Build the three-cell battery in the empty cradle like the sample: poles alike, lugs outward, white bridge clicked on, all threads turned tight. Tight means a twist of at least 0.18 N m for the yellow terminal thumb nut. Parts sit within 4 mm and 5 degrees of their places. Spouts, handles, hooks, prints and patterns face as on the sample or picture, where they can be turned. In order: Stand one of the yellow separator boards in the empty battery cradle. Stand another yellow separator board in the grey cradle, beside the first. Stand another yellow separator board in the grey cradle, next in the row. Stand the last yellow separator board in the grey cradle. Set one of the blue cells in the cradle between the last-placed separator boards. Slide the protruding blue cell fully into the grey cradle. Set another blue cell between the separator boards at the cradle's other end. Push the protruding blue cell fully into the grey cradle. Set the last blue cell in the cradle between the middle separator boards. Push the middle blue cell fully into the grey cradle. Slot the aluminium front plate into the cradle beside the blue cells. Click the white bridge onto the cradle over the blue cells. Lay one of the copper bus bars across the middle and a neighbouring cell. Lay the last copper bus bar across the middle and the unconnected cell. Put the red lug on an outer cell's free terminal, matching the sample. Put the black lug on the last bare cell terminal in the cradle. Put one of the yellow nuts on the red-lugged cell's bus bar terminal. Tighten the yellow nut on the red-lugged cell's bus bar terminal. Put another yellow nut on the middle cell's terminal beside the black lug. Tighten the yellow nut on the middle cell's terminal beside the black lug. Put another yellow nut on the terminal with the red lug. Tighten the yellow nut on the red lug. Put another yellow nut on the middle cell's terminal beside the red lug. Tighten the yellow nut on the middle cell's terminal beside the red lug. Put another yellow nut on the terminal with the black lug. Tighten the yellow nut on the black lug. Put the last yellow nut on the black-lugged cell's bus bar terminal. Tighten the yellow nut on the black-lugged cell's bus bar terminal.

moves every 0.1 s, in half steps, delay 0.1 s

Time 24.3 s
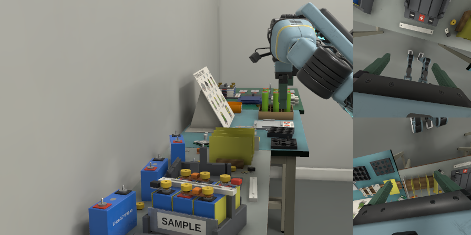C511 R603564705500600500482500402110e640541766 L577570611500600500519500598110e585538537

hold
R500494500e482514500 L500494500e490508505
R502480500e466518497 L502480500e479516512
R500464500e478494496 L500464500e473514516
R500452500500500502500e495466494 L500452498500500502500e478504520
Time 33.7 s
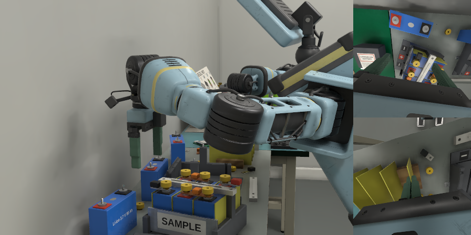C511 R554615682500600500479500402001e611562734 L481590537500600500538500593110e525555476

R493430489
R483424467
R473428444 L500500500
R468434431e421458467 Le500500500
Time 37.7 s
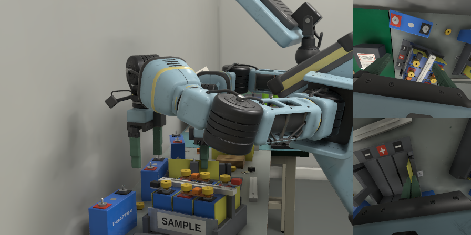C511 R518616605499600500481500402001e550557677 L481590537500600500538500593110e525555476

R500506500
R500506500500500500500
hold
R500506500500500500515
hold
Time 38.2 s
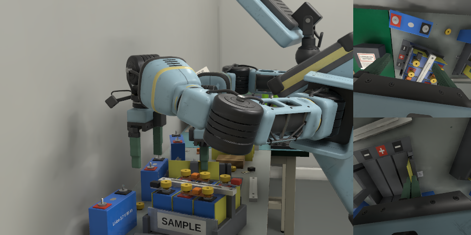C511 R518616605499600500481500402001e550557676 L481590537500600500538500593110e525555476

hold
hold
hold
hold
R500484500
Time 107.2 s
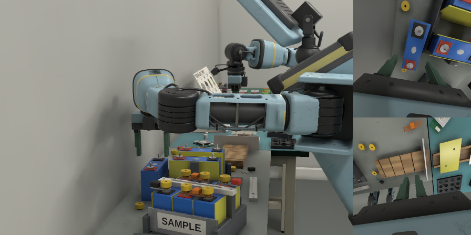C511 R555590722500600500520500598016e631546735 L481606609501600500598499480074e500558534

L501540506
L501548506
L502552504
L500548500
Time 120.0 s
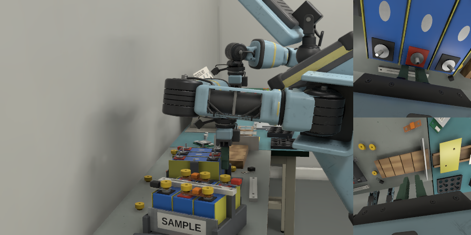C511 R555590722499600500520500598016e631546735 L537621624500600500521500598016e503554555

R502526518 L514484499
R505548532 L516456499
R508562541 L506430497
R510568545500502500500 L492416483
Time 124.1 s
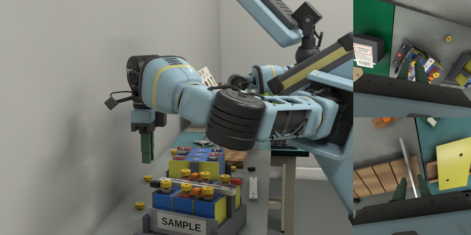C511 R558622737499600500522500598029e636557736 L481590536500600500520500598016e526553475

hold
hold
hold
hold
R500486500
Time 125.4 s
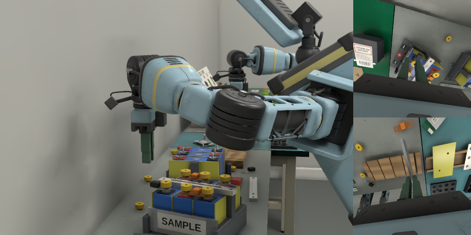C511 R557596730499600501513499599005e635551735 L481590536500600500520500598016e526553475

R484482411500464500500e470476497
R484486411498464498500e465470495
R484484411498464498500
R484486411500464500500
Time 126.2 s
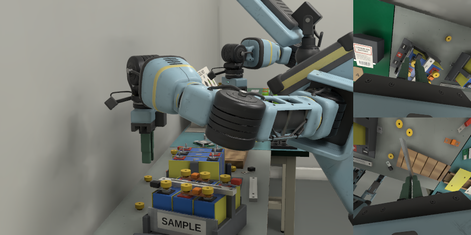C511 R550589692500600501460499592005e617541732 L481590536500600500520500598016e526553475

R484486411500464500500
R484484413500464500500
R484484411500464500500
R482484411500464500500e432472460
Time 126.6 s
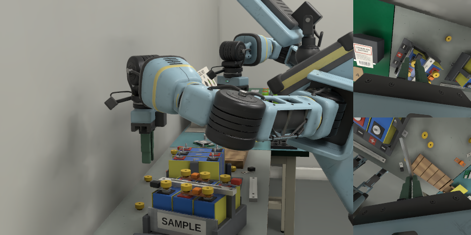C511 R546586673500600501437499577005e604534727 L481590536500600500520500598016e526553475

R482484413500464500500e436472458
R482484413498464500500e438474453
R484484411498466500500
R484486413500466500500
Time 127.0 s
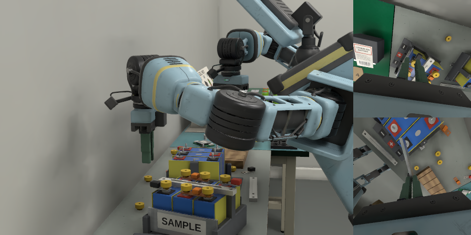C511 R542583654500600501418499558005e590529718 L481590536500600500520500598016e526553475

R482492413500464500500
R482510415500464500500
R485534419500466500500e441506443
R488564437500474500500e448520453
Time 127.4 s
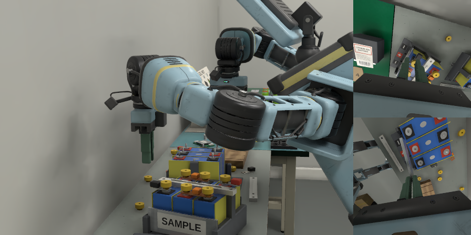C511 R539584635500600501406499534005e576526705 L481590536500600500520500598016e526553475

R492584455500482500500e455534466
R495586470498488500500e464542479
R496578480498492500500e472538484
R499556488500496500500
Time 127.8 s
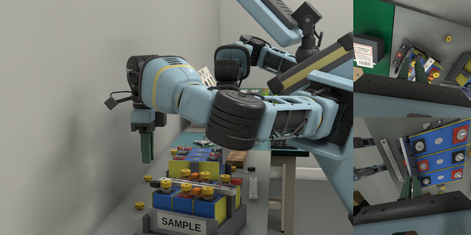C511 R537601625500600501402500522005e565533697 L481590536500600500520500598016e526553475

R499532492500498500500
R500514496
R500506500
hold
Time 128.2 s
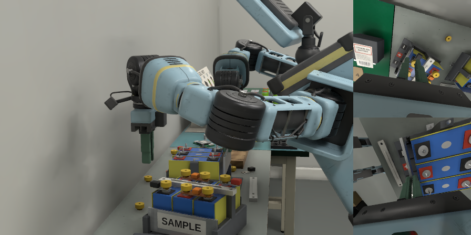C511 R537607624500600501402500520005e563537695 L481590536500600500520500598016e526553475

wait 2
R498504498500498500500
R496508496
R496510496
R498510498
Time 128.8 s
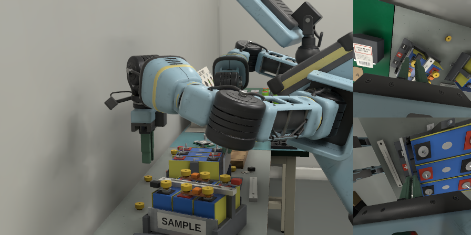C511 R536609623500600501402500519005e562538695 L481590536500600500520500598016e526553475

hold
hold
hold
hold
R500500500500500500510
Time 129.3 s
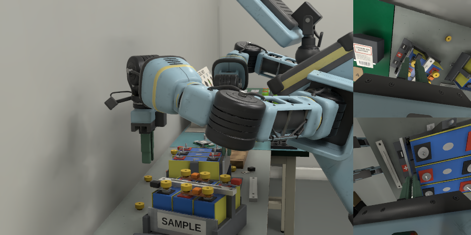C511 R536610623500600501402500519005e562539695 L481590536500600500520500598016e526553475

R500500500500500500508
hold
hold
hold
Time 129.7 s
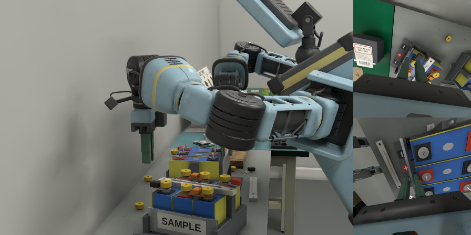C511 R536610623500600501402499519013e562539695 L481590536500600500520500598016e526553475

R503496510
R506494526
R511496551
R515498573
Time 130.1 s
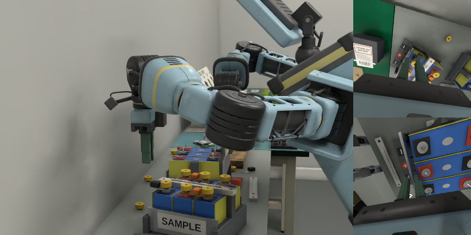C511 R537609627500600501402499519013e563538697 L481590536500600500520500598016e526553475

R517500581e554500565
R517500575
R513500555
R507502535500500500500
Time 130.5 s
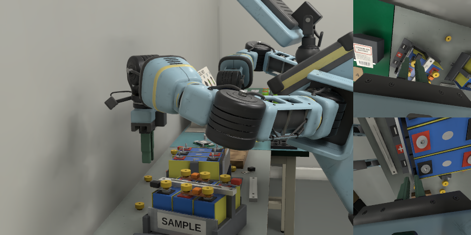C511 R540609643499600501402499519013e574539710 L481590536500600500520500598016e526553475

R504508518
R503514506
R500516500
R500514500
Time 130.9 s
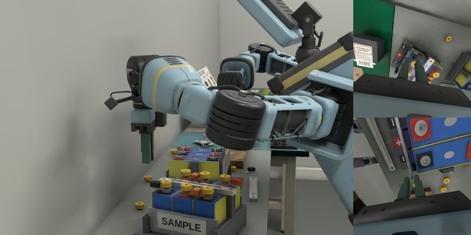C511 R541611647499600500402499519013e577541714 L481590536500600500520500598016e526553475

R500508500
hold
hold
R500500500500500500487
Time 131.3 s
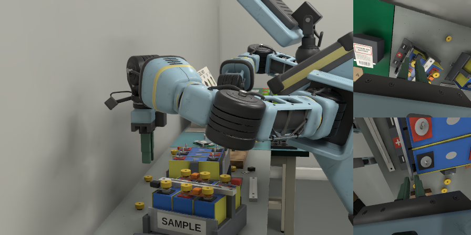C511 R541613647499600501402499519013e577542714 L481590536500600500520500598016e526553475

hold
hold
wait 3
R492500501500496500500
R486500503498494500500
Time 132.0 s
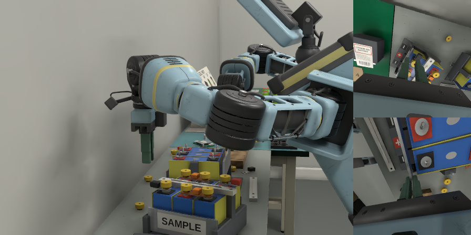C511 R541613647499600501402499519005e577542714 L481590536500600500520500598016e526553475

R486504503496496500500
R492508503494498501500
R496510502494498503500
R498508502494500501500
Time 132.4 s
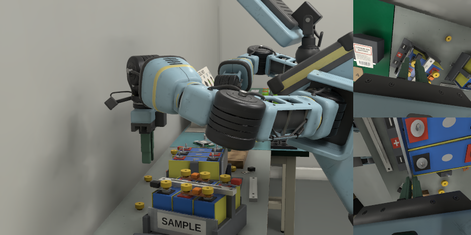C511 R539613647499600499401499516005e577543714 L481590536500600500520500598016e526553475

R500504500496504500500
R500502500498508500500
R500500500500508500500
R500500498500508500500
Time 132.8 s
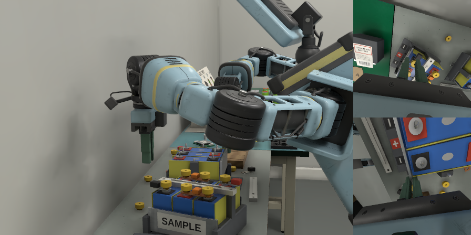C511 R538615648499600496402499519005e578544715 L481590536500600500520500598016e526553475

R500502498502504500500
R500506498504500500500
R500508498506500499500
R500512498504498500500e489494487
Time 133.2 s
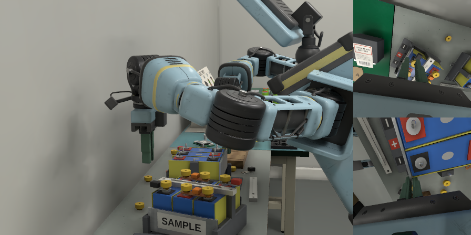C511 R538615647499600498402499521005e577544715 L481590536500600500520500598016e526553475

R498522498502496500500
R500530498500496500500
R500528500
R500520500498498500500
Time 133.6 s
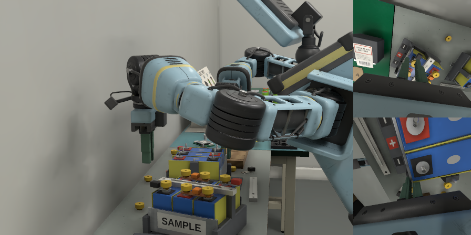C511 R538620647499600501402499520005e574545713 L481590536500600500520500598016e526553475

R500510500
hold
hold
R500502500500500500513
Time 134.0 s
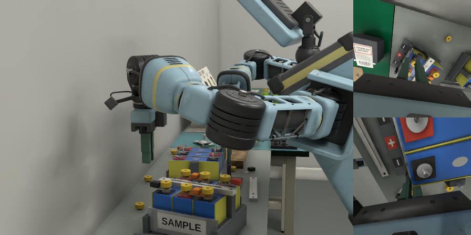C511 R538623647499600500402499519005e574547713 L481590536500600500520500598016e526553475

hold
hold
hold
hold
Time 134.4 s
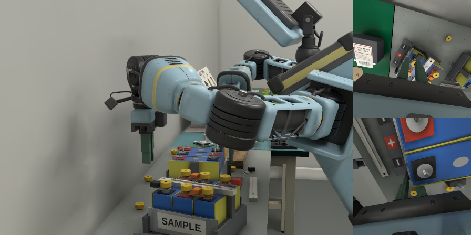C511 R538623647499600500402499519018e574547713 L481590536500600500520500598016e526553475

hold
hold
hold
R500486500
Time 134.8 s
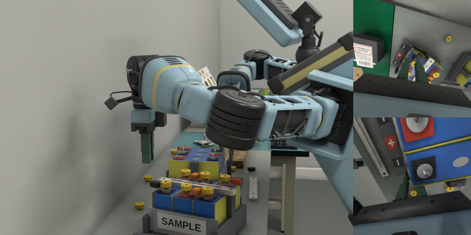C511 R538623647499600500402499519018e574547713 L481590536500600500520500598016e526553475

R500468500
R500444500
R500428498
R505424491
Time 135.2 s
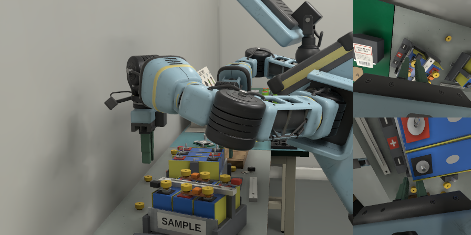C511 R538616647499600500402499519018e575544713 L481590536500600500520500598016e526553475

R511432483500498500505e507456489
R514458477e499466484
R516484472e488486481
R519504466
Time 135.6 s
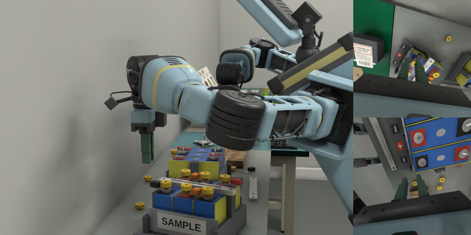C511 R540603644499600500402499518023e577536712 L481590536500600500520500598016e526553475

R524516458500498500500
R529538447
R533558441
R535570439500498498500
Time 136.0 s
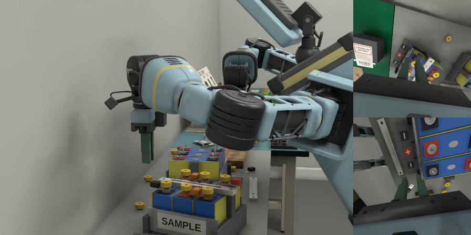C511 R545606635499600500402499517023e571536706 L481590536500600500520500598016e526553475

R535572439e449528444
R533568443500498500500
R528556451
R521540466
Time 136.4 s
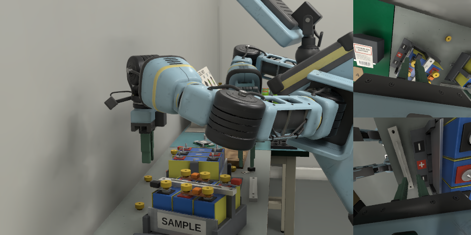C511 R553622622499600501401499516023e561542695 L481590536500600500520500598016e526553475

R512526479
R505512489500498500500
R502504496
hold
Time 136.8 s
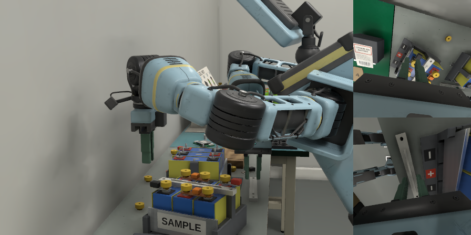C511 R556628616499600501401499515023e556547689 L481590536500600500520500598016e526553475

hold
R500512500498500500500
R502526498
R502530498
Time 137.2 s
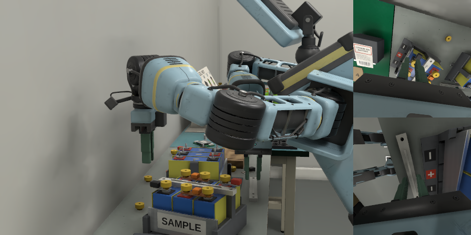C511 R556629616499600500401499515023e556547689 L481590536500600500520500598016e526553475

R502526498
R500516500
hold
hold
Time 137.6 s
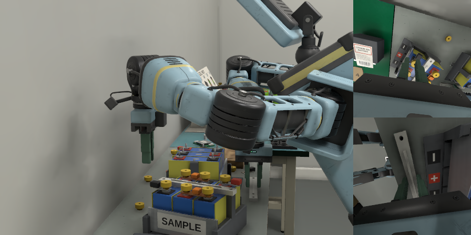C511 R556634616499600500401499515023e555551688 L481590536500600500520500598016e526553475

R500500500500500500477
hold
hold
hold
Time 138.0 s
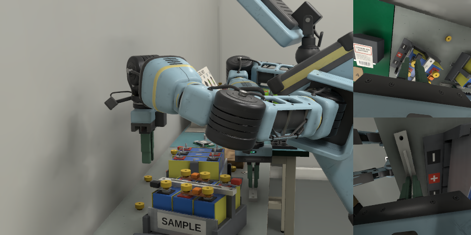C511 R556634616499600500401499515005e555551688 L481590536500600500520500598016e526553475

hold
hold
R500486500
R500468500e506472503 Le500500500
R500444500
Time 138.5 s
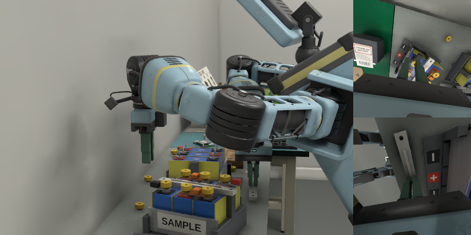C511 R556632616499600500401499515005e555551688 L481590536500600500520500598016e526553475

R498424500
R482412506
R465410511500502500500
R445418517
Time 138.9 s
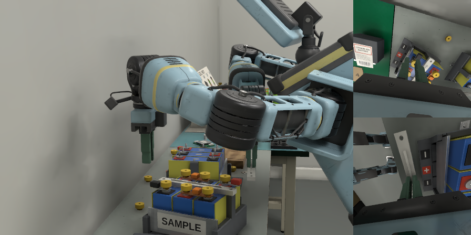C511 R554616616499600500401499515005e559541691 L481590536500600500520500598016e526553475

R430428520500502500500e519470512
R420432521500502500500e515474509
R418438524500502500500e510480503
R412458526500504500500
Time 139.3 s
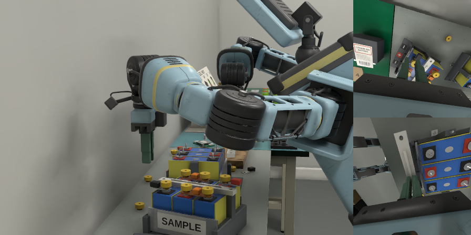C511 R539600621499600500401500517005e563534694 L481590536500600500520500598016e526553475

R406480527
R414508524500502502500
R429530518500502502500
R453534512
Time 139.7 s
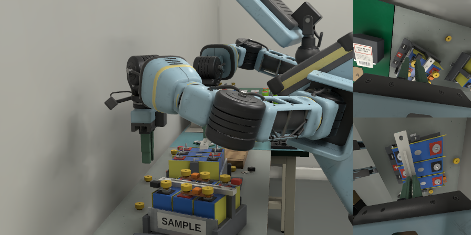C511 R520597626500600500402500519005e562536693 L481590536500600500520500598016e526553475

R473524508
R486512503
hold
hold
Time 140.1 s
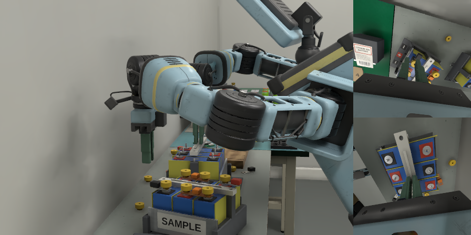C511 R515602628499600499402499519005e560540692 L481590536500600500520500598016e526553475

hold
R502508500502502500500
R502514500
R502518500
R500516500
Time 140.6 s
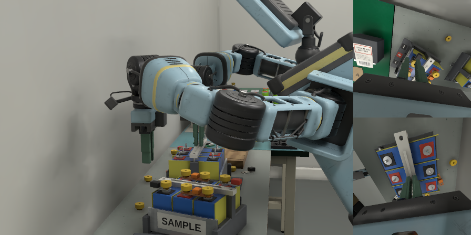C511 R515604628499600500402499520005e559540691 L481590536500600500520500598016e526553475

R500514500
R500512500
R500508500
hold
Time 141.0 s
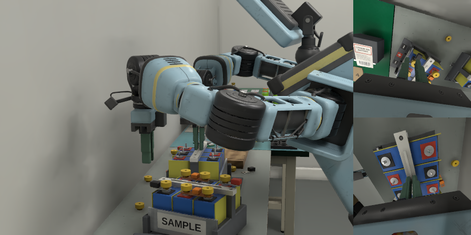C511 R515606628499600500402499520005e559542691 L481590536500600500520500598016e526553475

hold
R500510500
R500516500
R500522500
R500526500
hold
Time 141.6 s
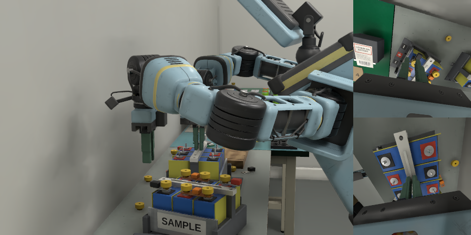C511 R515607627499600500402499520005e559542691 L481590536500600500520500598016e526553475

R500526502
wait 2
R500518502
R500510502e500496498
R500502500
R500496500
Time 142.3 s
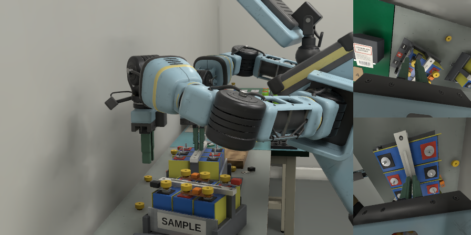C511 R515607627499600500402499520005e559542691 L481590536500600500520500598016e526553475

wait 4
R500498502
hold
hold
R500498500500500500511
hold
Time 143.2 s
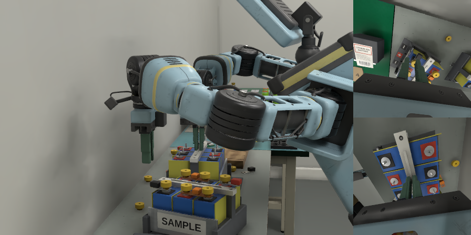C511 R515607627499600500402499520005e559541691 L481590536500600500520500598016e526553475

R500500500
hold
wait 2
R500486500
R498472504
